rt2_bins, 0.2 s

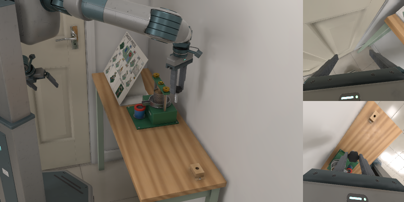R 369 -574 271, 0 -1 -100, -99 11 0, 45. L 317 284 -12, 58 6 -81, 47 -84 27, 128. Base. Camera -865 -1281 1059, 71 48 -52, 59 -81 5

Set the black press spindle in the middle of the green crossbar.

0 143 150 134 128 128 201 175 128 128 128 128 128 128 0 128 128 128
